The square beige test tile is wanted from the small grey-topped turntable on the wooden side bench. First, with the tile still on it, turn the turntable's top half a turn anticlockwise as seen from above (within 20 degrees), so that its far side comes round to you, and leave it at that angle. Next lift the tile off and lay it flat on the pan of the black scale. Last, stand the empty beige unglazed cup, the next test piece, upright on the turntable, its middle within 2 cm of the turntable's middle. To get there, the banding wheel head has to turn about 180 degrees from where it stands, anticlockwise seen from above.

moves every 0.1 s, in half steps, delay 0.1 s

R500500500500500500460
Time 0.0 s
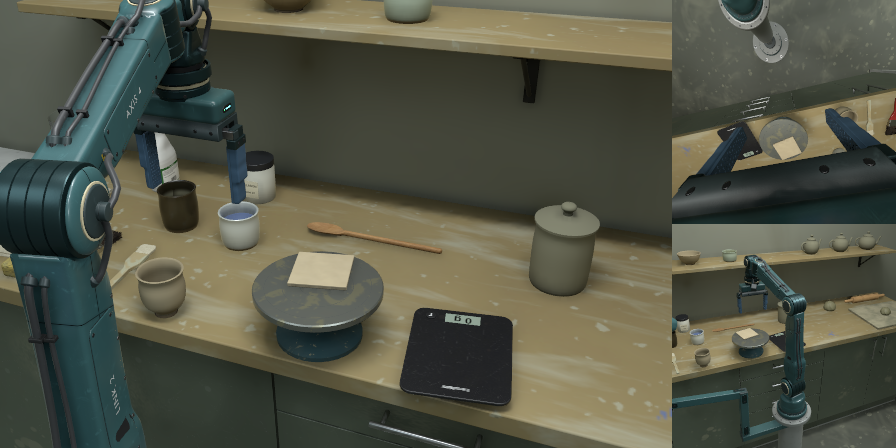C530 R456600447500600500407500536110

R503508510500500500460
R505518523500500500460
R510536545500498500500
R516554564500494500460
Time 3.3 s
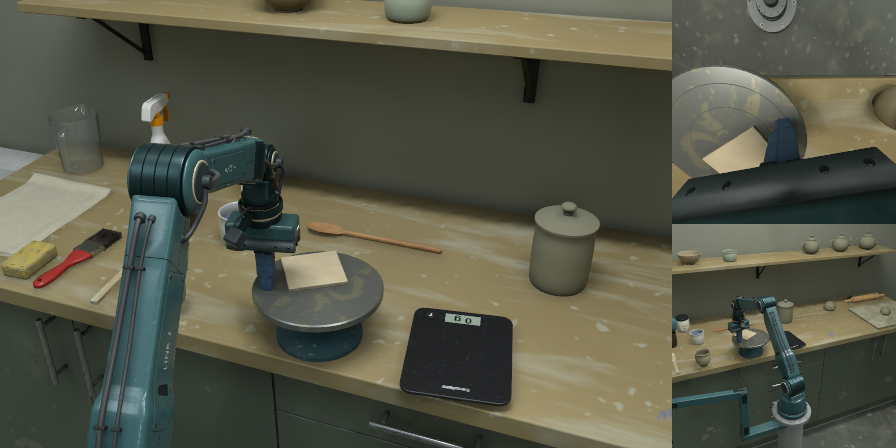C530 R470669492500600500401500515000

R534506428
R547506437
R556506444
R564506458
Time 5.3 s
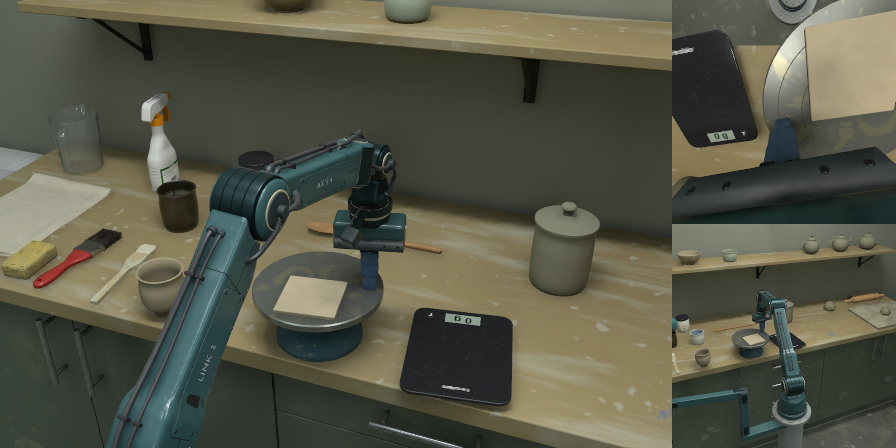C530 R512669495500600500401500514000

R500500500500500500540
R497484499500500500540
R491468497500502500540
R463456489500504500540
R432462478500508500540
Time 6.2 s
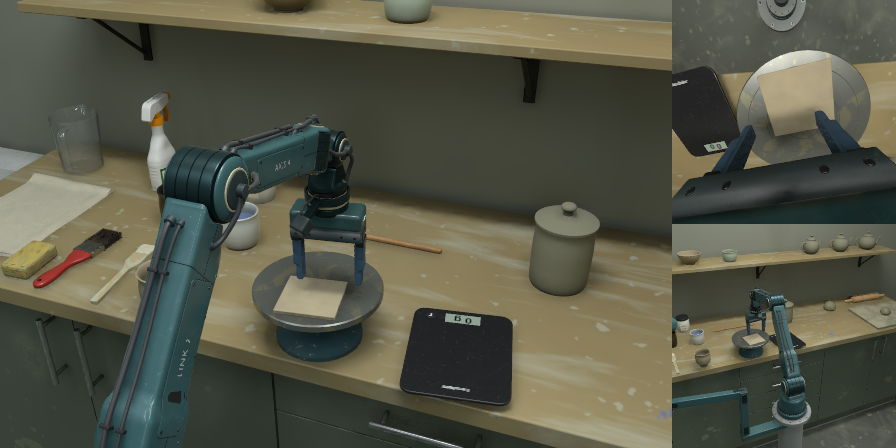C530 R492662488500600500402500522104

R471508488
R486508496
hold
hold
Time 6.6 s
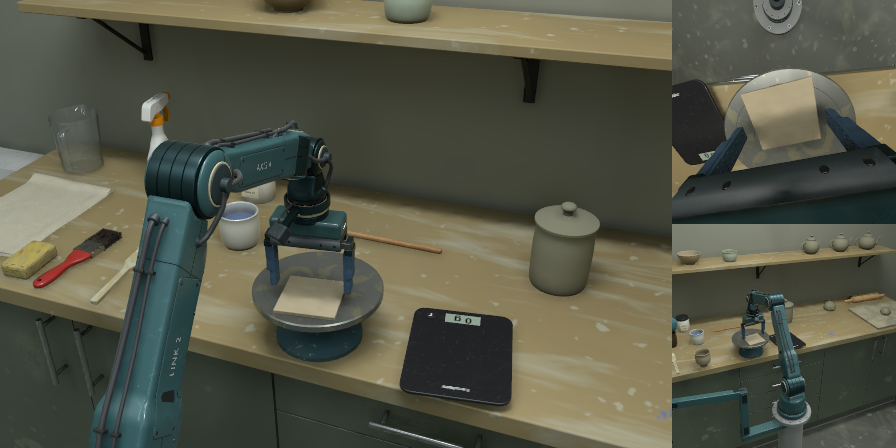C530 R488663487500600500403500523110

hold
R500510500500498500500
R500520500
R500526500
R500524500
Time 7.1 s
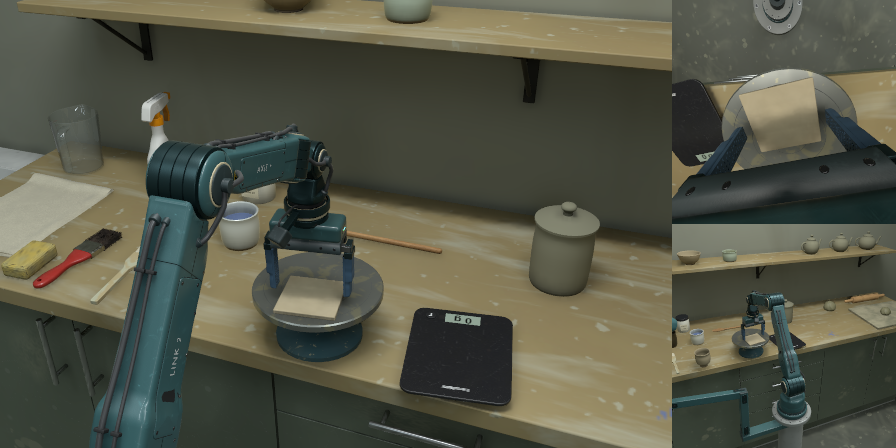C530 R488666487500600500402500522110

R500516500
R500508500500500500480
R500504500
hold
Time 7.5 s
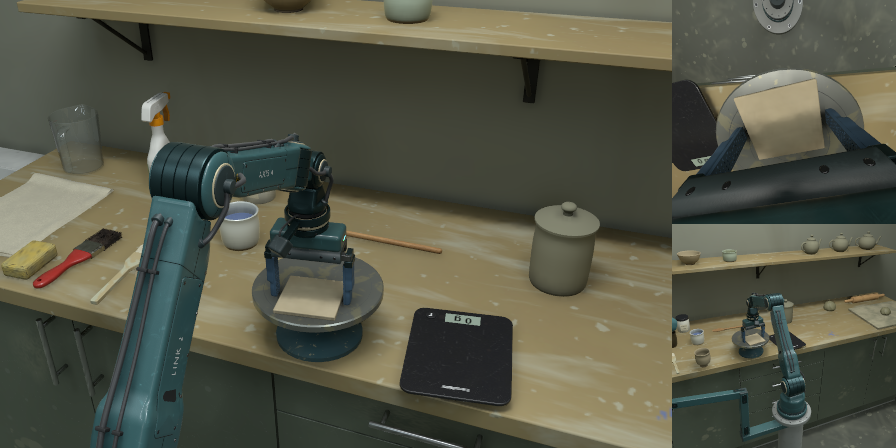C530 R488669487500600500402500522110

R500502500
hold
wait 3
R504486499
R511470496
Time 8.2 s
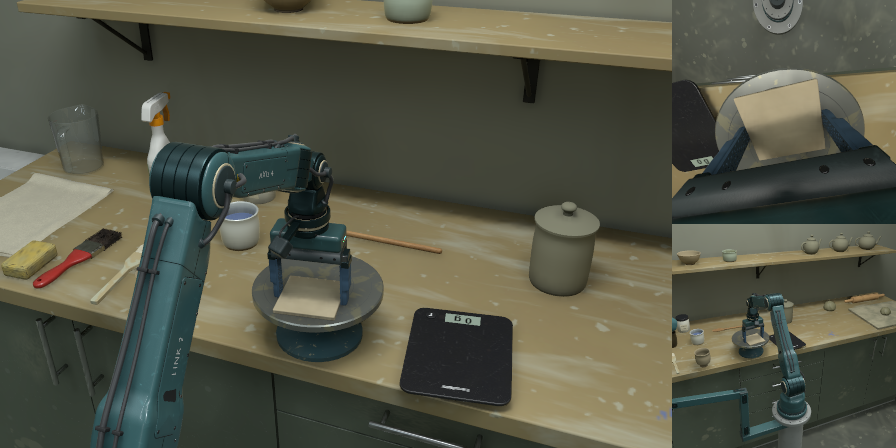C530 R488668487500600500402500522099

R544458492
R577458486
R605472479
R614486476500498500500
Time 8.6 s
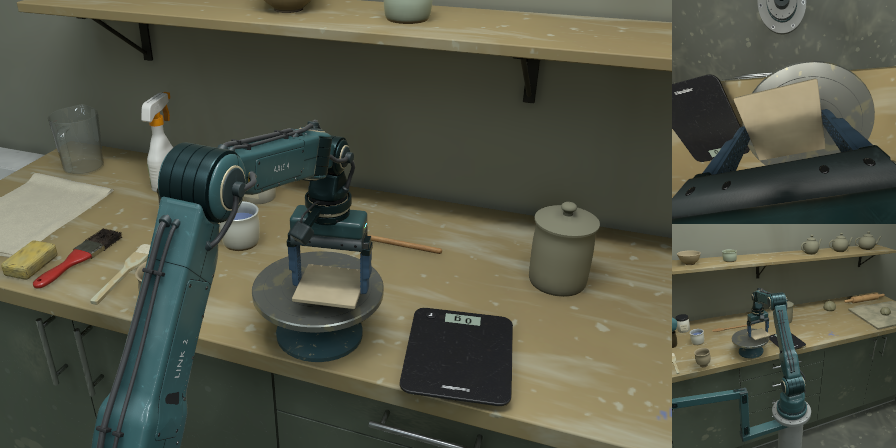C530 R502661485500600500402500521099

R618496475
R620500474
R618506475
R616516475
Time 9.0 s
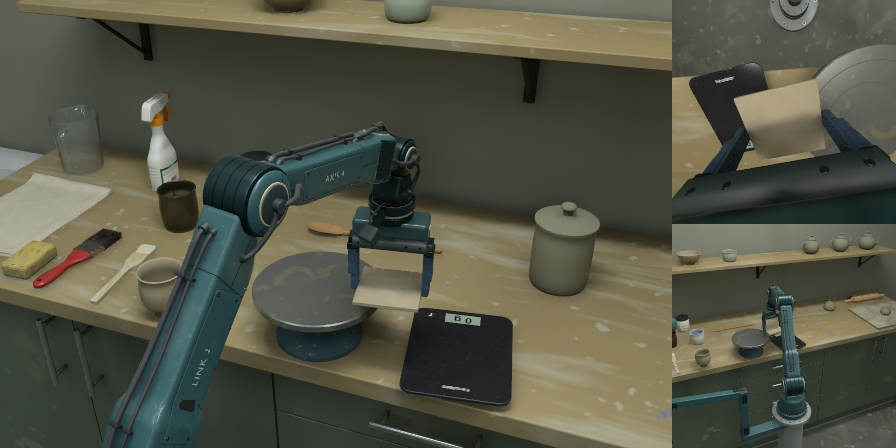C530 R526661479500600500402500521099

R605538479
R591564481
R567586487
R547598489
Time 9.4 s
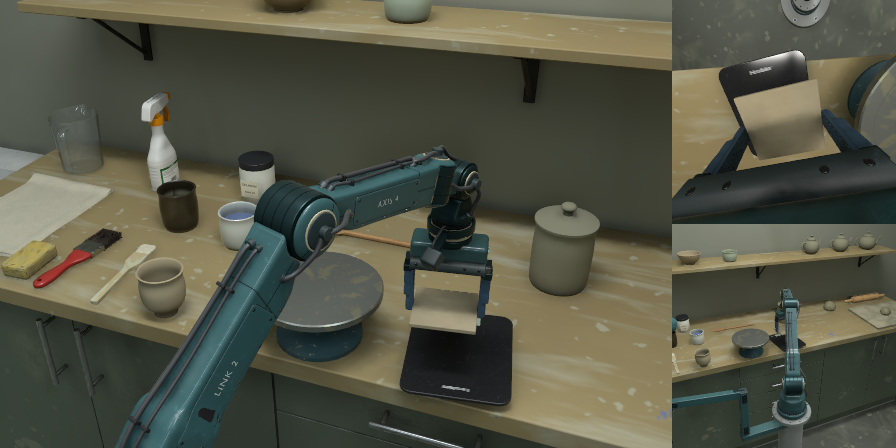C530 R545675475500600500402500521099

R523584495
R510562499
R503536501
R500520500
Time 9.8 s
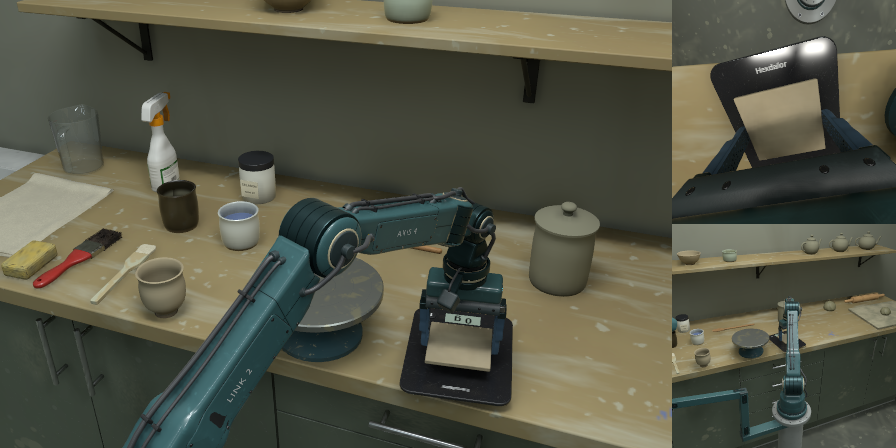C530 R548687475500600500402500521099

hold
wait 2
R498500501
R498504501
R500508500
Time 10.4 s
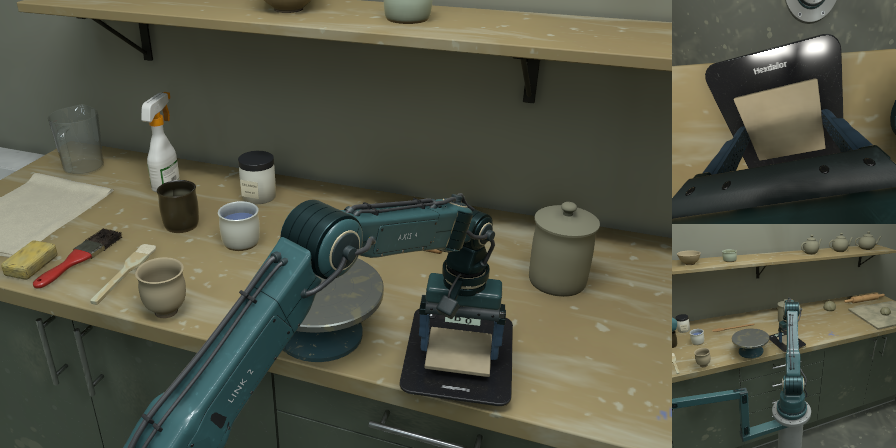C530 R547687475500600500402500521099

R500512500
R500512500
R500512500
R500512500
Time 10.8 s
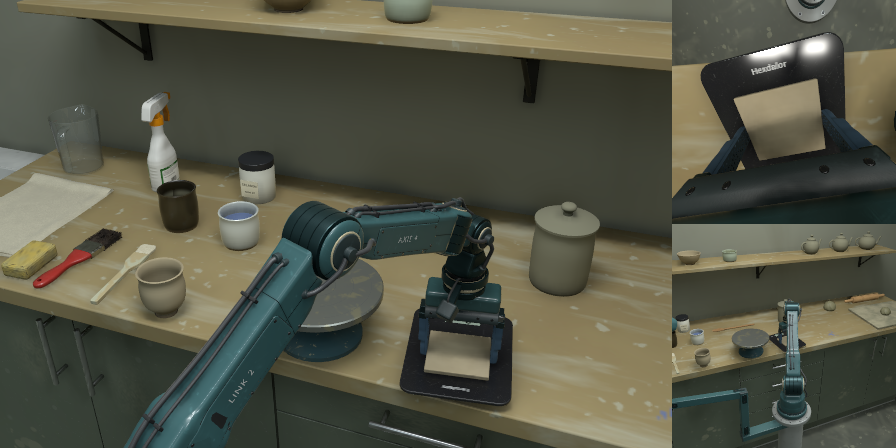C530 R547690475500600500402500521099

R500500500500500500511
hold
hold
hold
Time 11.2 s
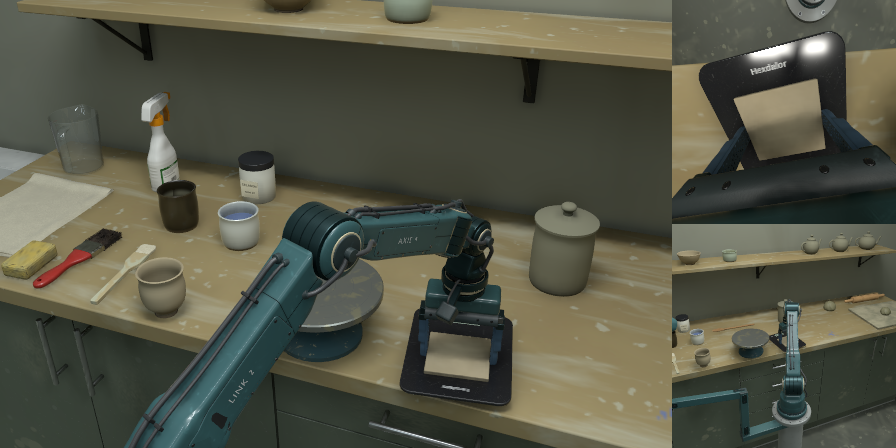C530 R547690475500600500402500521110

hold
hold
R500496500
R500482500
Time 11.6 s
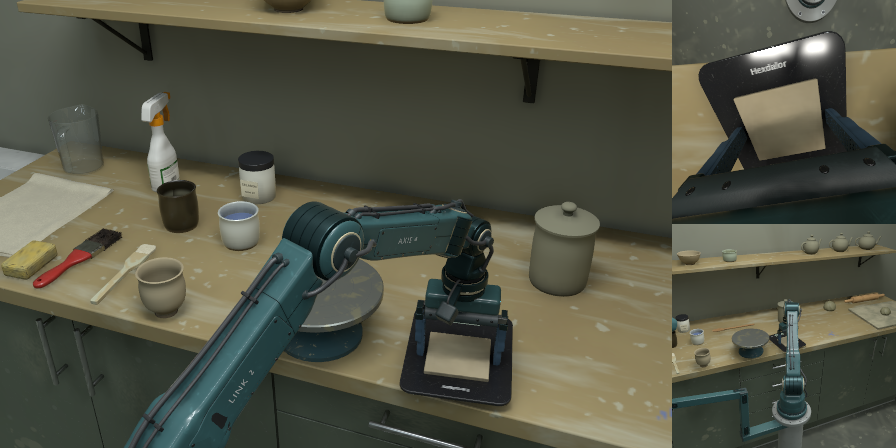C530 R547690475500600500402500521110

R498460501
R492428502
R481404506
R462396512
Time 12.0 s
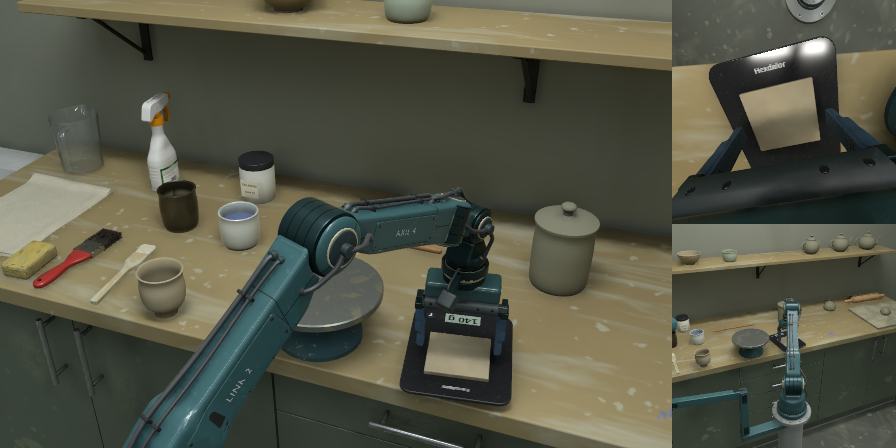C530 R546677476500600500402500521110

R441406519
R418428526
R400452530
R389478534
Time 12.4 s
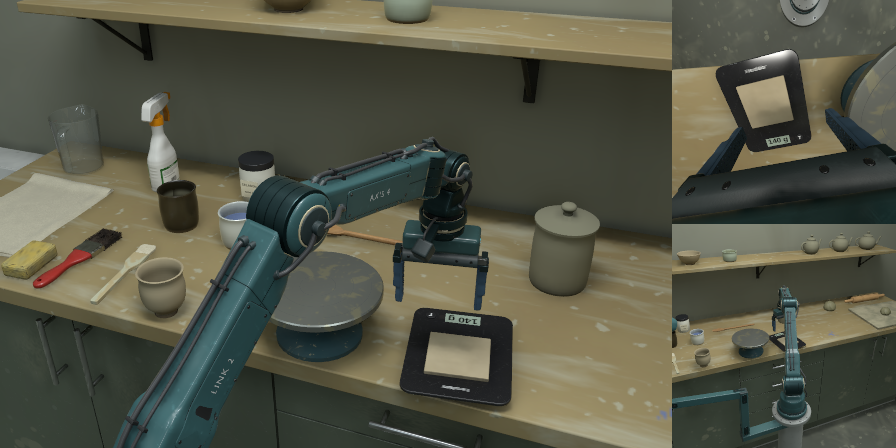C530 R530662480501600500402500521110

R383492536
R383500536
R383498536
R384500537
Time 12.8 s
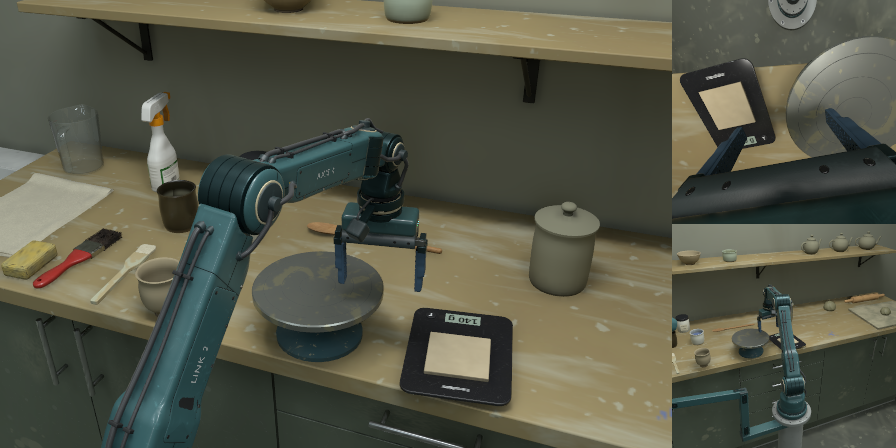C530 R507661487501600500402501521110

R384500537
R383502536
R383500536
R383498536
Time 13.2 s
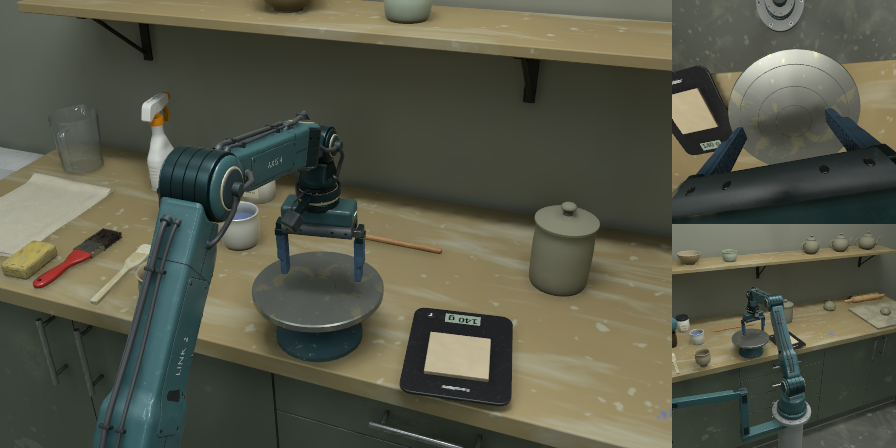C530 R487661493501600500402501521110

R386500537
R386500537
R384500537
R383500536
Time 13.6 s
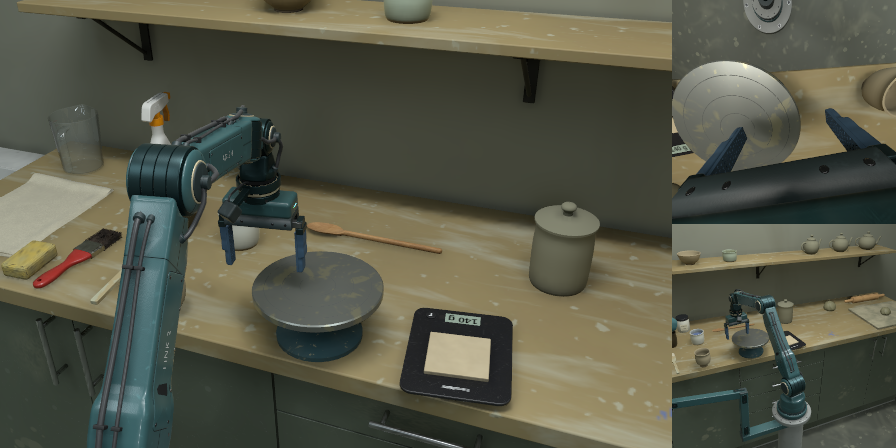C530 R460660502501600500402501521110

R383502536
R385500535
R385502535
R388508536
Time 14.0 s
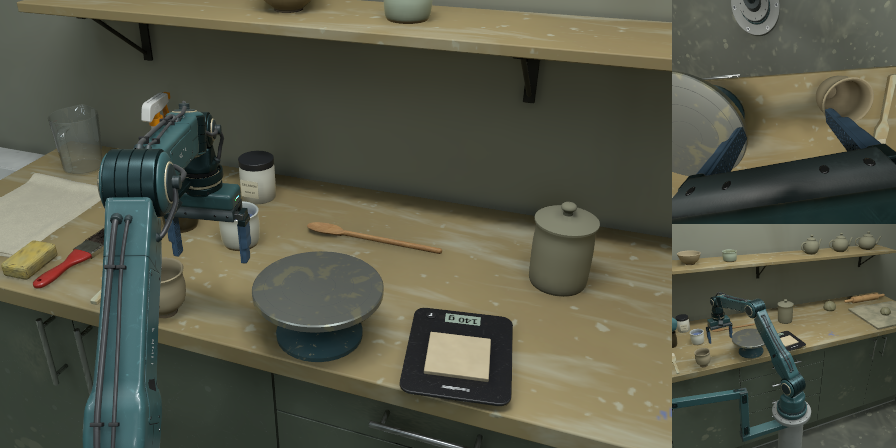C530 R440660508501600500402501521110

R395518534
R424530525
R454534515
R481528506
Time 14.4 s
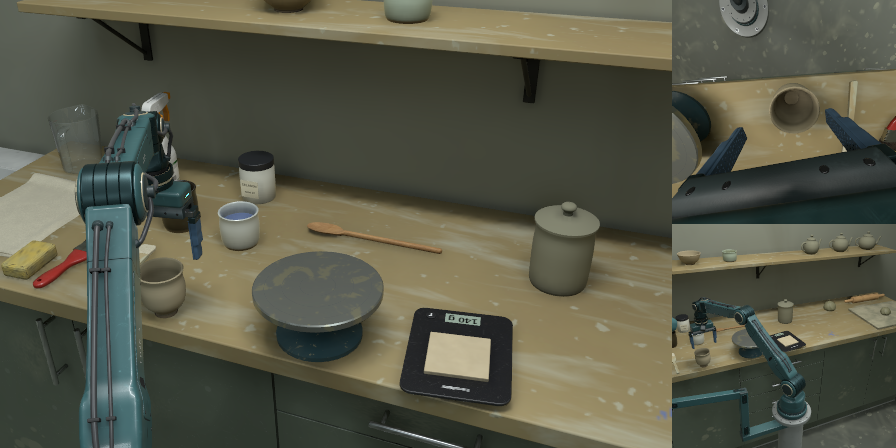C530 R421666513501600500402501521110

R492516502
R498508501
hold
hold
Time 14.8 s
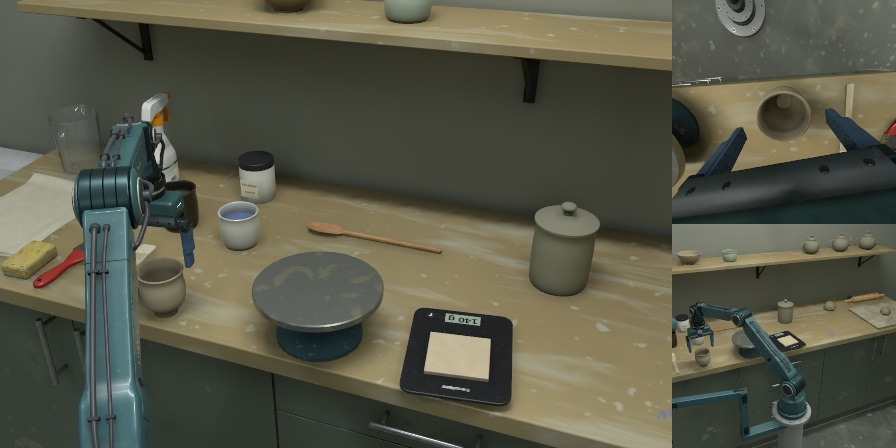C530 R420668514500600500402500521110

hold
R502512499
R501526502
R501544502
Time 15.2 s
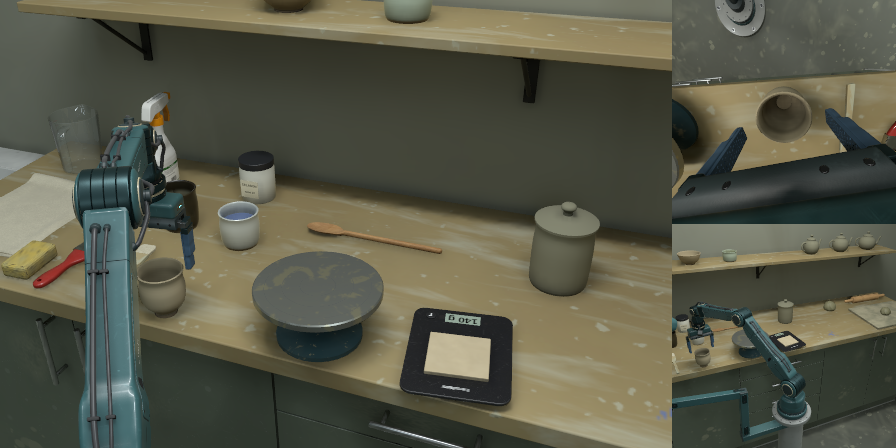C530 R420671514500600500402500521110

R500552500
R500548500
R500536500500500500491
R500522500
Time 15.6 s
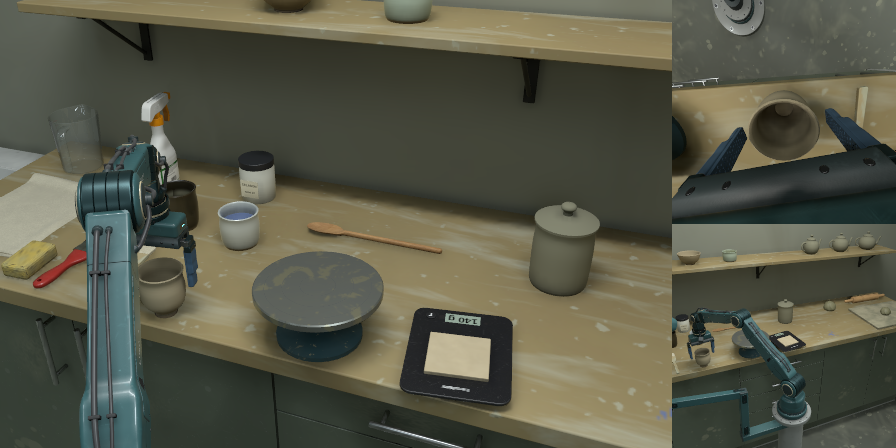C530 R420679514500600500402500521110

R500512500500500500462
hold
R500502500
hold
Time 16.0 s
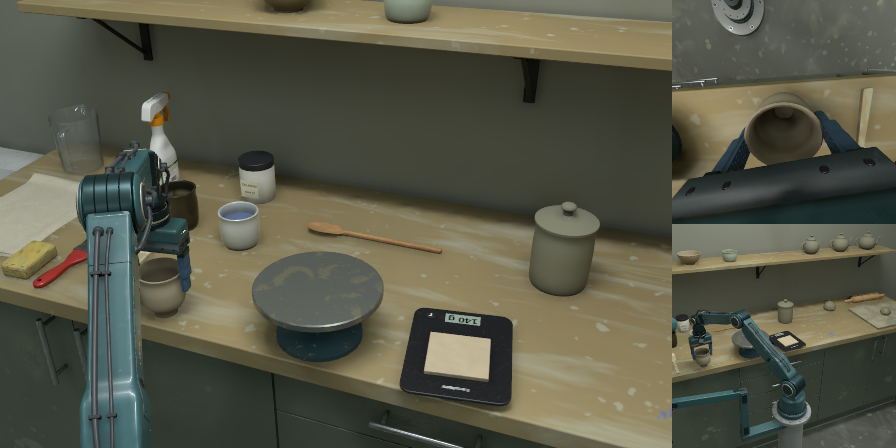C530 R420681514500600500402500521083

hold
R500488500
R502470499
R506438500
R512416498
R527400493
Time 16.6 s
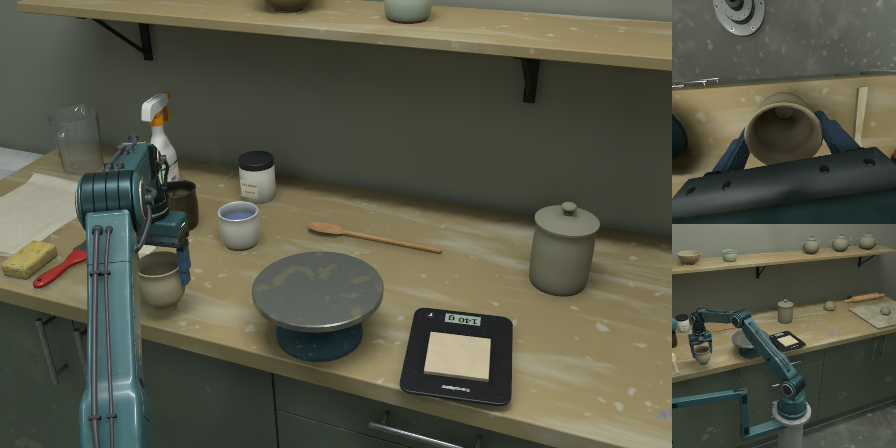C530 R421673514500600500402500521083

R542400488
R562414484
R578428481
R594444478
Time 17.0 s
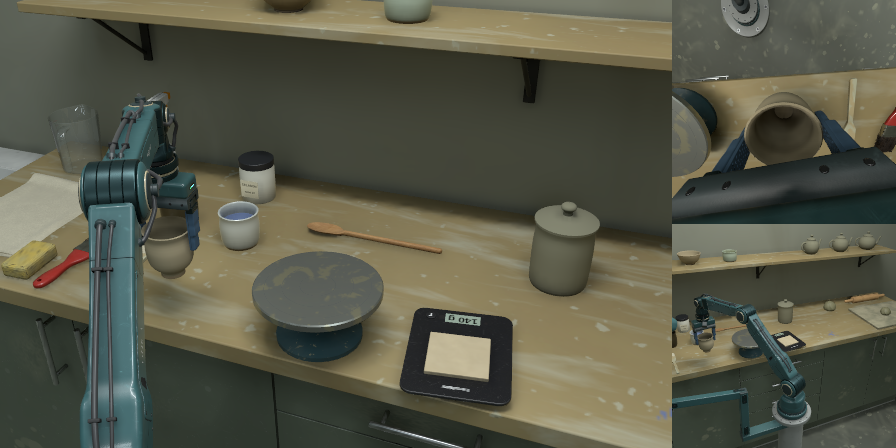C530 R430655511500600500402500521083

R600460476
R607476474
R607488472
R610494471
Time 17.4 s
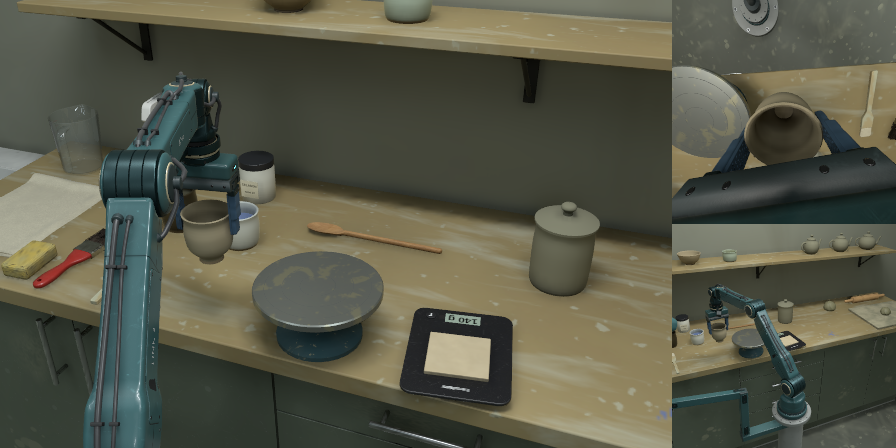C530 R451648507500600500402500521083

R609498473
R607500474
R607500474
R601504474
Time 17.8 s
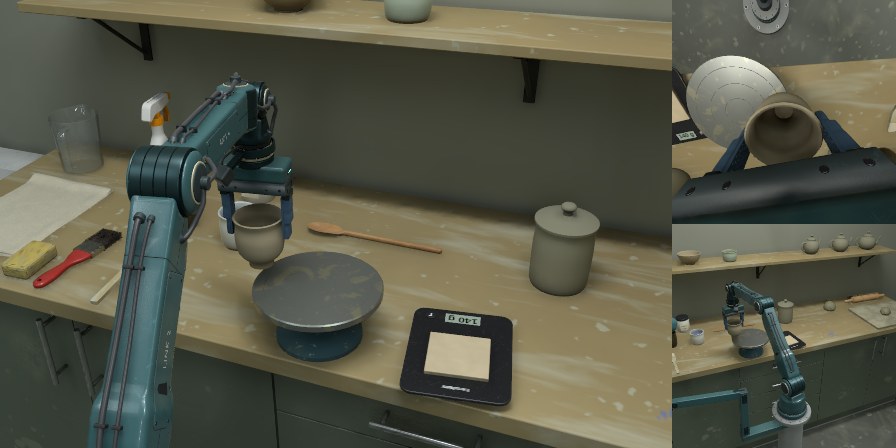C530 R473647501500600500402500521083

R591512477
R566520483
R542524488
R520520496
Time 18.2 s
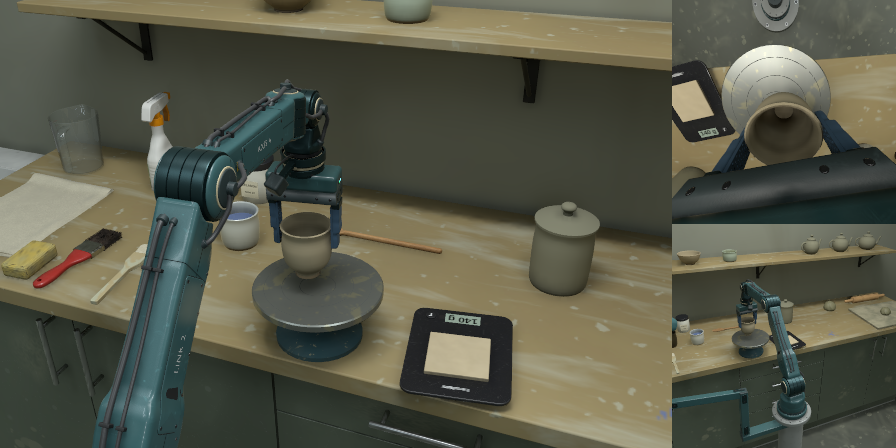C530 R490651497500600500402500521083

R506512498
R500504500
hold
hold
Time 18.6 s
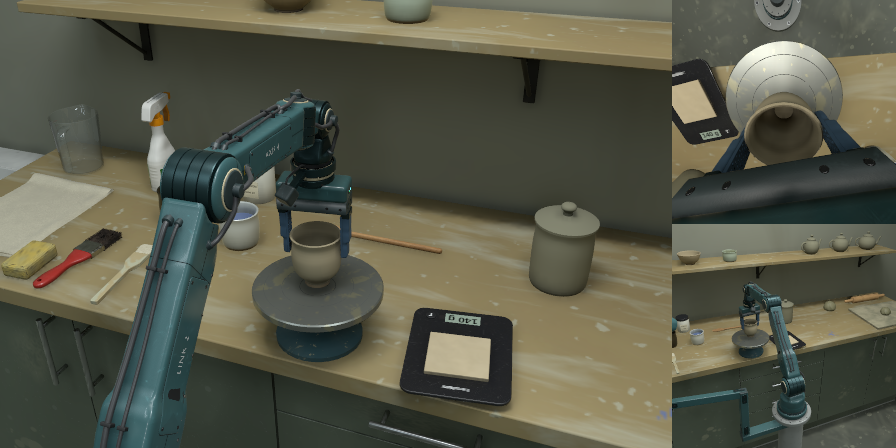C530 R491653497500600500402500521083

R500500500
R500506500
R500510500
R498512501
R498512501
